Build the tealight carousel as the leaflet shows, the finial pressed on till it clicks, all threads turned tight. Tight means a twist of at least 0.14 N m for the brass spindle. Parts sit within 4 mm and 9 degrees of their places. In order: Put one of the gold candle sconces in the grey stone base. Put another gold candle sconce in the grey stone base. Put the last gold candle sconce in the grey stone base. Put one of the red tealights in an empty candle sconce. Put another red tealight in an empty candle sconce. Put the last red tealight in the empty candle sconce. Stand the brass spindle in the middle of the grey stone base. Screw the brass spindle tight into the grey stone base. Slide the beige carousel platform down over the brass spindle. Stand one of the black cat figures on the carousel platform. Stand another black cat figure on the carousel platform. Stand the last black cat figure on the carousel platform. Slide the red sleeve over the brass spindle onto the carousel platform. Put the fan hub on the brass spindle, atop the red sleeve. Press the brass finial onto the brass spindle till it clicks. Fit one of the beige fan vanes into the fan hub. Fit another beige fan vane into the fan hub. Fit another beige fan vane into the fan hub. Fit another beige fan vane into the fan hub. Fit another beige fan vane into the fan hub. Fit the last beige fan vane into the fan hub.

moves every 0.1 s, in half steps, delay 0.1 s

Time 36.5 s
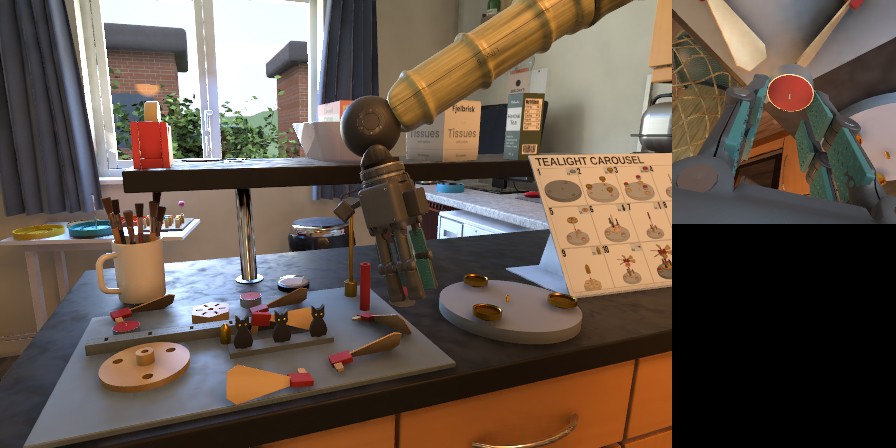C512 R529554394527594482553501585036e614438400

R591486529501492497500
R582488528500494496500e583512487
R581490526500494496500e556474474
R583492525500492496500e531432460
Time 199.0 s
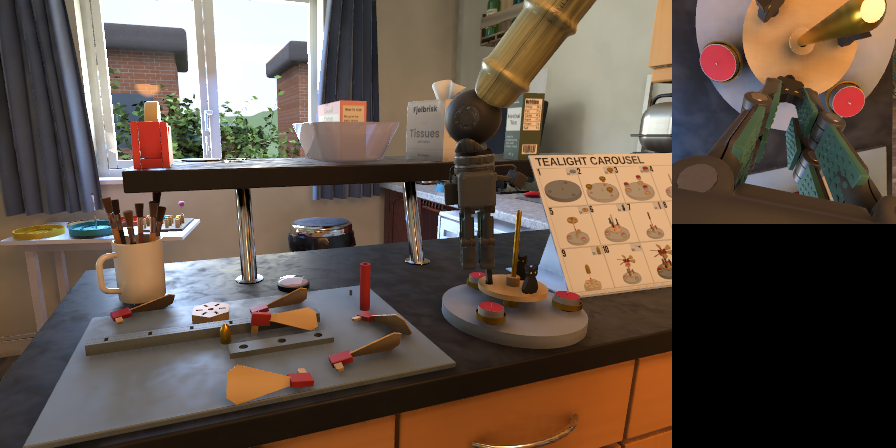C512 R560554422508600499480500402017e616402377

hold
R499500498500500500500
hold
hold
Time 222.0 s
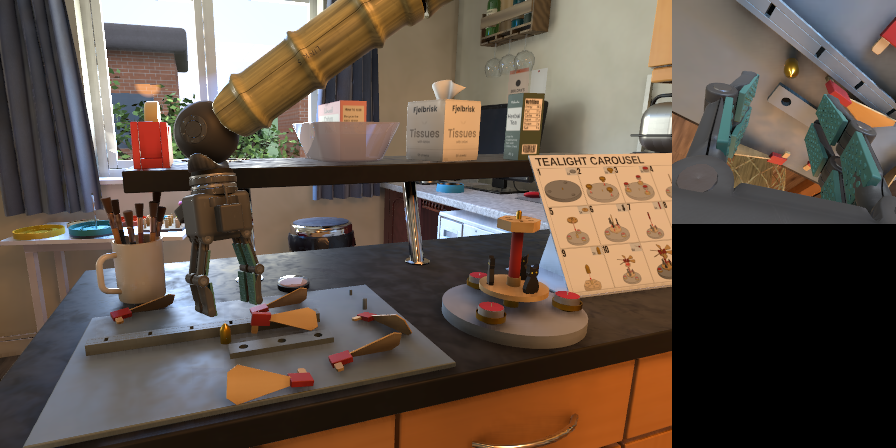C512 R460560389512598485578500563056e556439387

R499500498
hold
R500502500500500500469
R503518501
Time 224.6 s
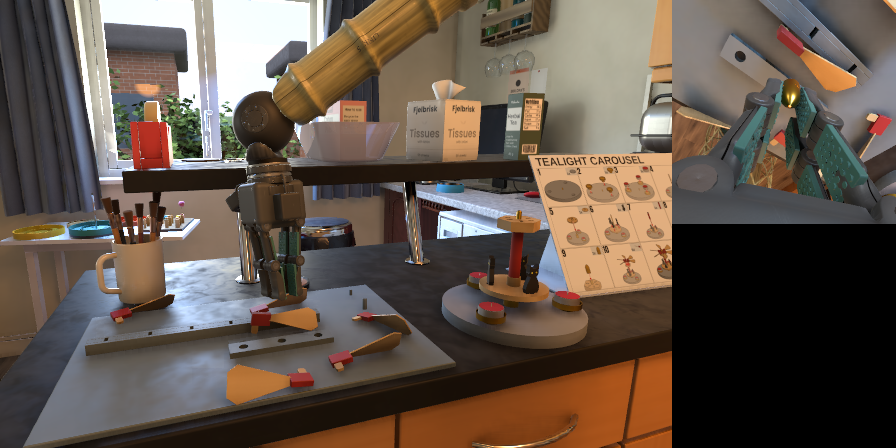C512 R482555394511598486576501565015e573432391

R611454521499496498500e605462506
R612454523499496496500
R612456523499496496500
R612456523
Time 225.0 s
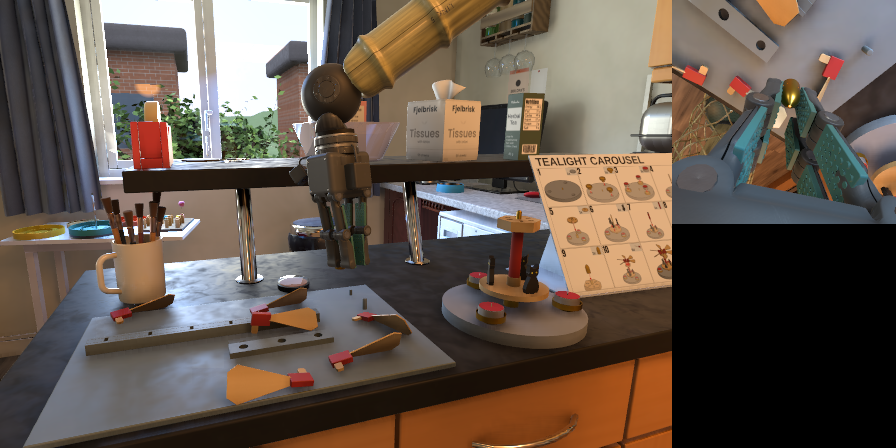C512 R506545399512598486574500567015e596423392

R612456523501496497500
R612454523
R610456523499496498500
R610456523499496498500
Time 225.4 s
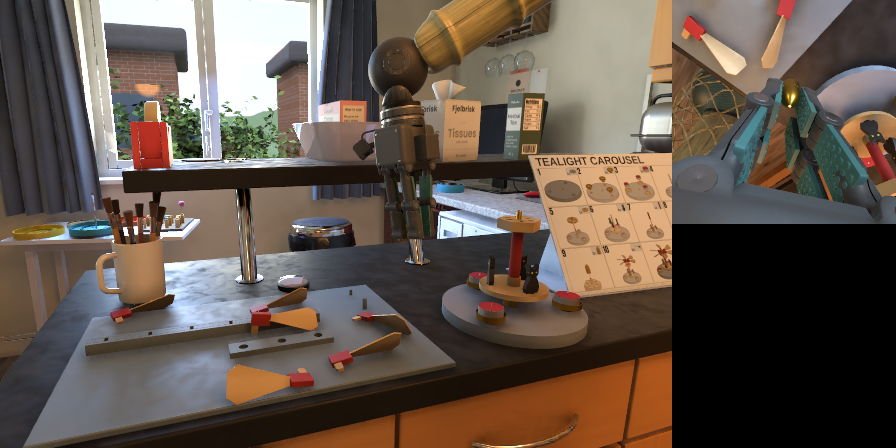C512 R531535404512598487573500568015e623419391

R613456525500496496500
R612454523500496496500
R612454523
R611456521499496498500
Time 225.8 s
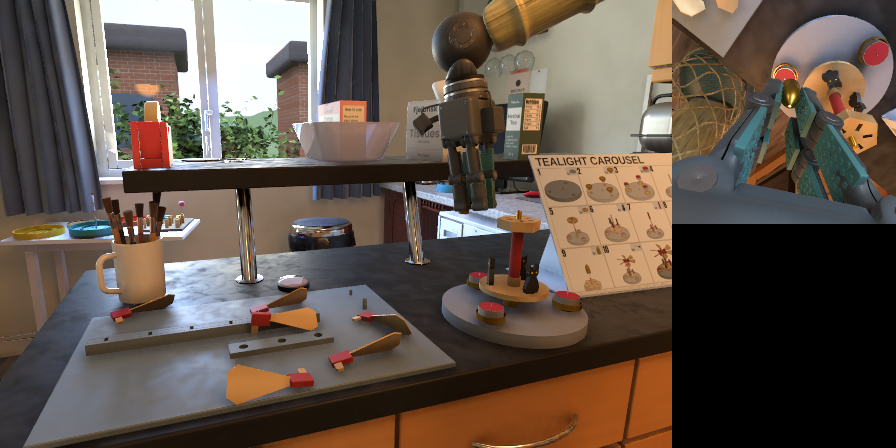C512 R555526409512598487571500571015e651421386

R605466521
R591480518500496496500e579524471
R554504511
R517522504
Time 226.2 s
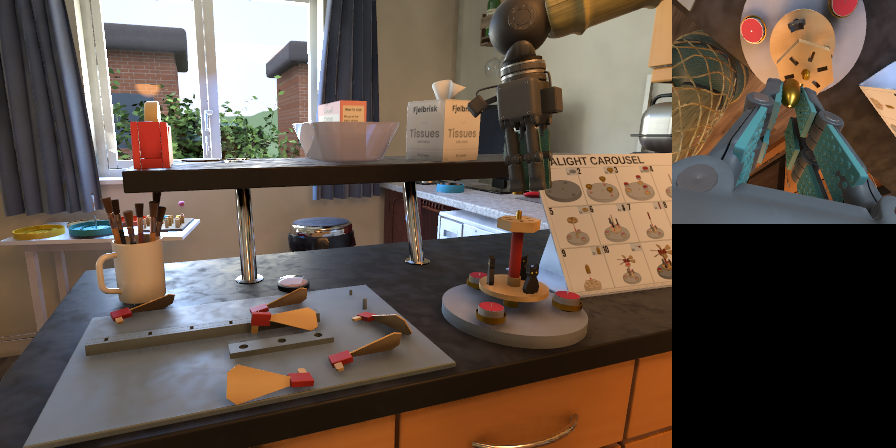C512 R576520414512598487569501572015e674428379

R500522500
R497512499
hold
hold
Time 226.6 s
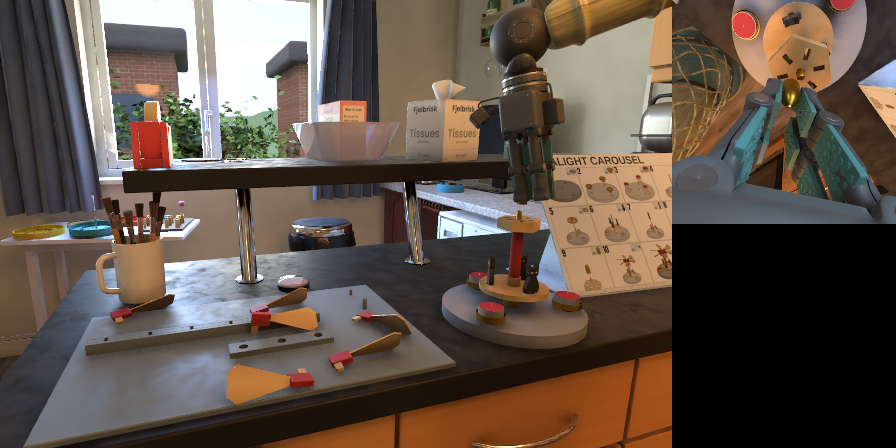C512 R576524414514598487569499573015e675429380

hold
hold
hold
hold
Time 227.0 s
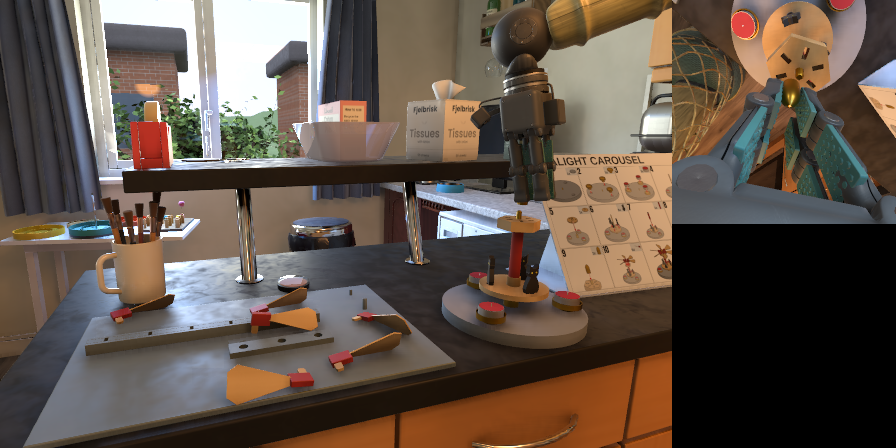C512 R577524414514598487569500573015e675429379

R499498498
hold
hold
R500504506
R499510513
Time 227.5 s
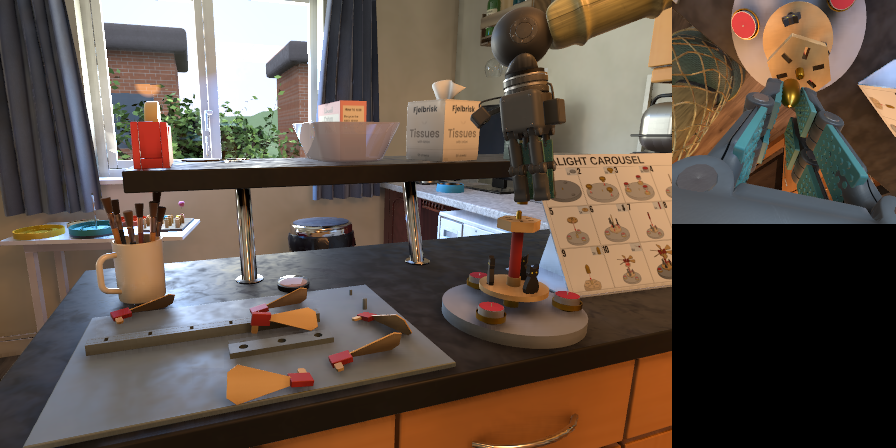C512 R577524414514598487569500573015e675429379

R498516511
R500518504
R499516498500500500500
R500516496
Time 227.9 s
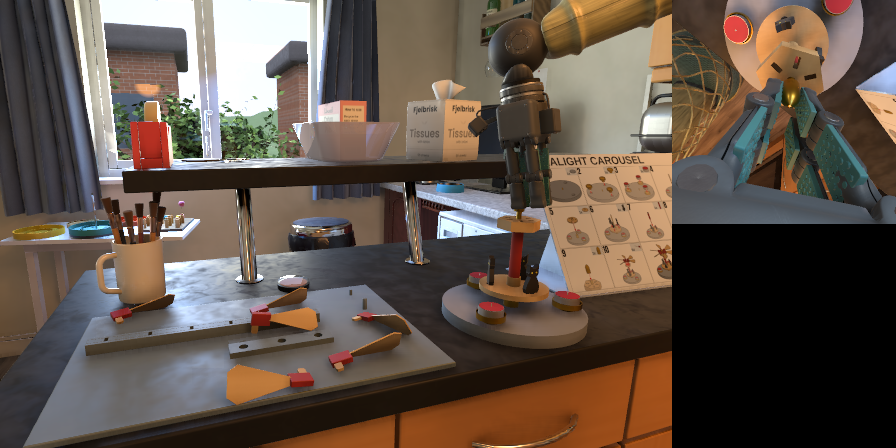C512 R577528416514598487569500573015e674430381

R499516498
R499518498
R499522498
R499526498
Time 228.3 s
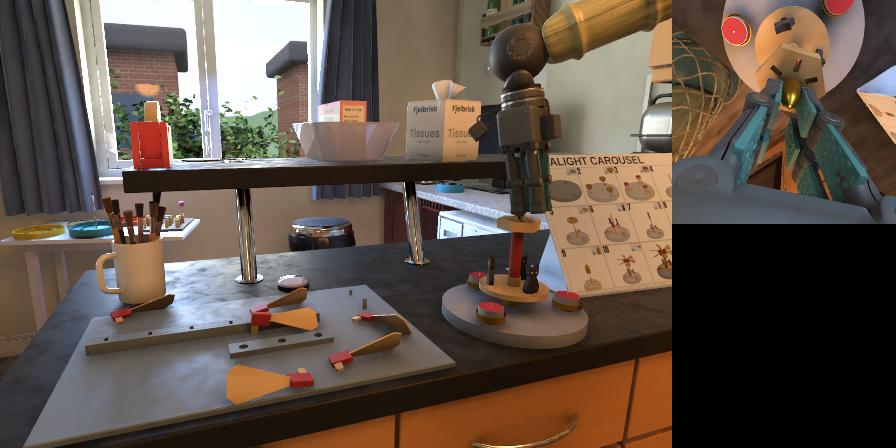C512 R577530416514598488569499572016e674431382

R499522498
hold
hold
hold
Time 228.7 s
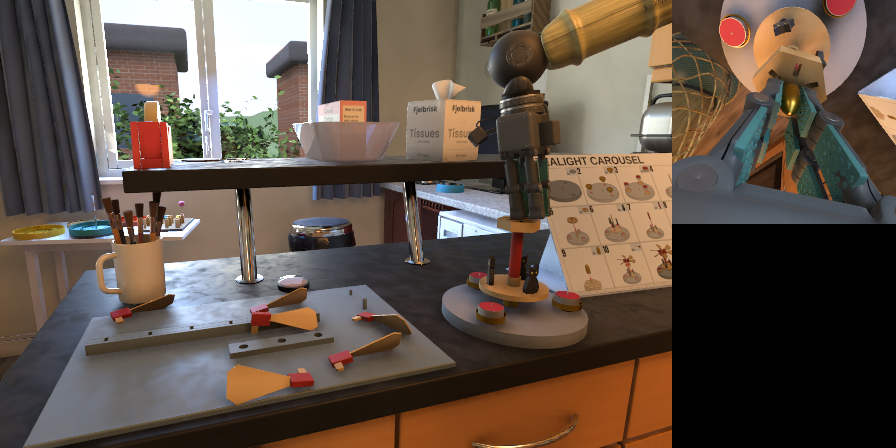C512 R577532416514598488569500572015e673432382

R500500496
R500492496
hold
R499492496
hold
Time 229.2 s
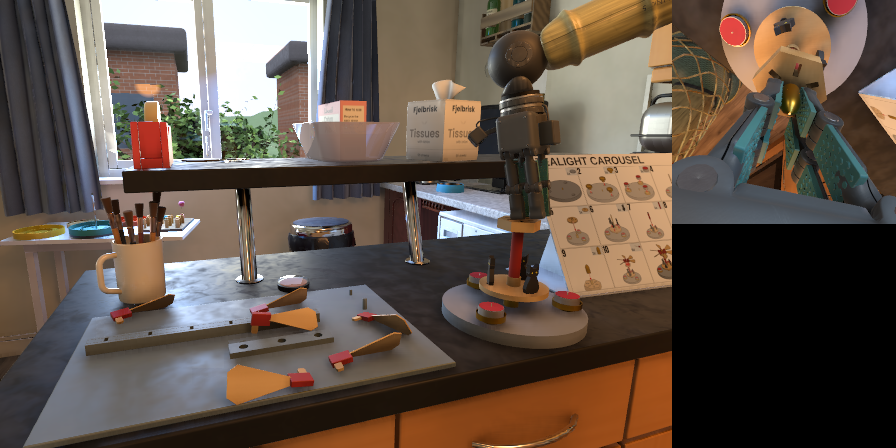C512 R577532416514598487569500573015e673432382

hold
R499492496500500500511
hold
hold
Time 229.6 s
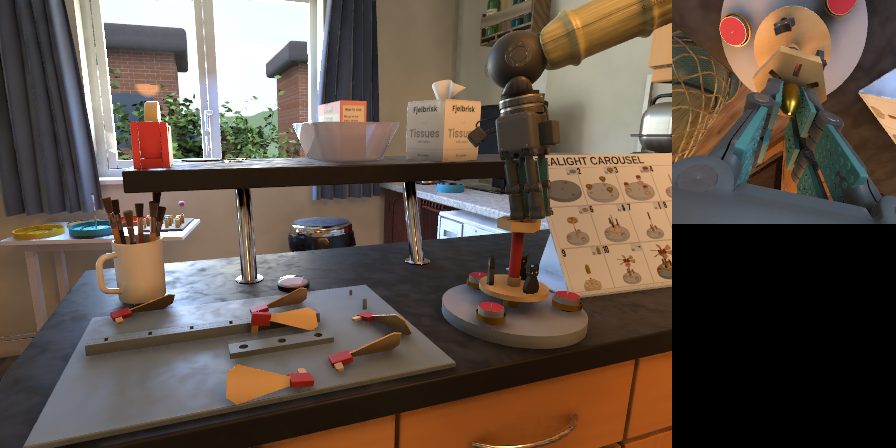C512 R577531416514598487569500572016e673431382

hold
R500490500
R500472500
R490454495500498500524
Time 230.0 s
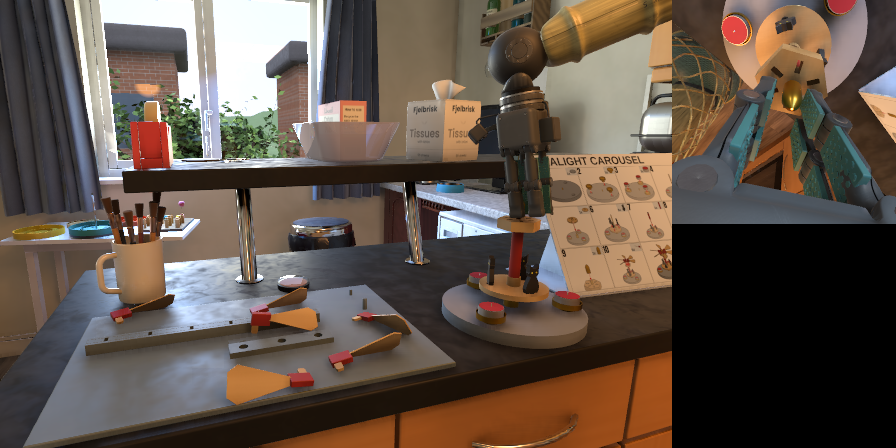C512 R577530416514598487569500572026e674431382

R471446492500492500500
R443466490501484502500
R411508487503474503500
R393536484503468503500
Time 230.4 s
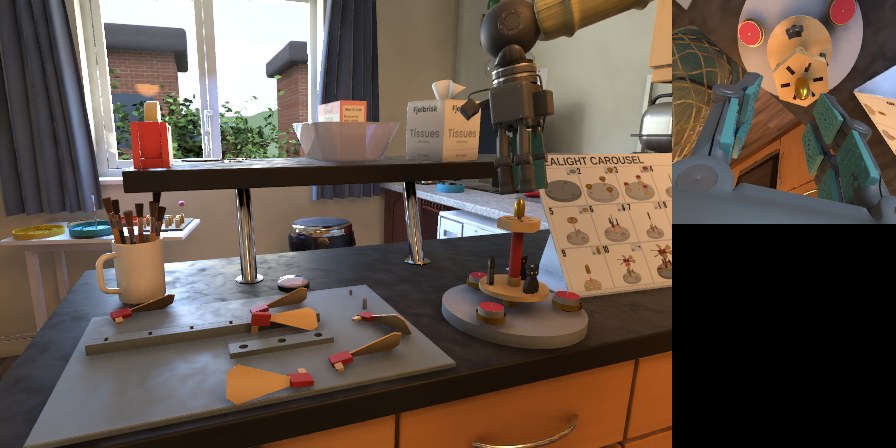C512 R570521415514598488564500577050e669426381

R388544482503468503500
R387542480503468503500
R389542479501466504500
R388542482501466504500
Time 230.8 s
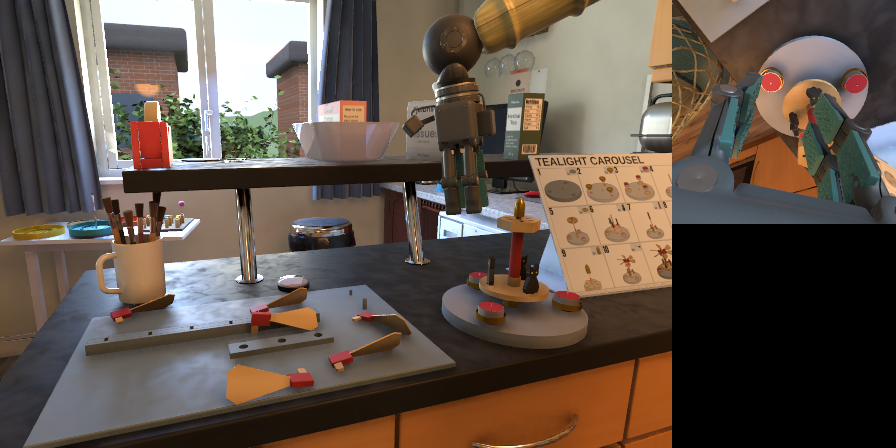C512 R547529411516599493544499590050e644421388

R388544484503468503500
R388544482503468503500
R387542480503466503500
R388542482503466503500
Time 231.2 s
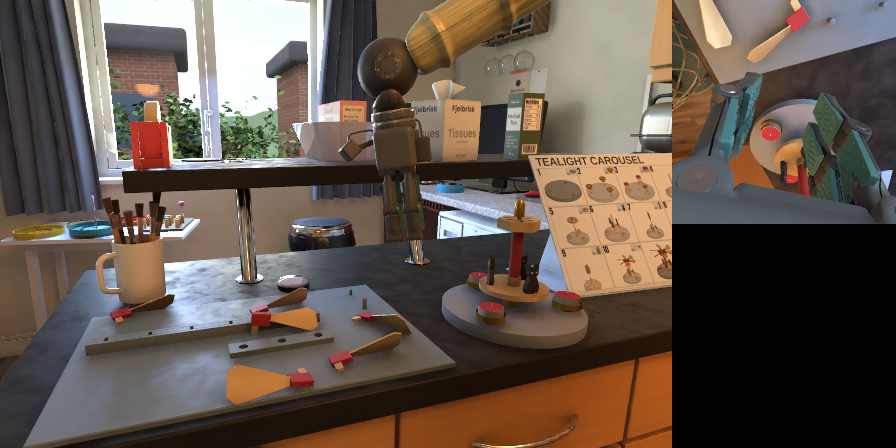C512 R523538408516599498521498598050e618422393

R388542482503466503500
R388542482503466501500
R388542482504468500500
R395540483504470500500
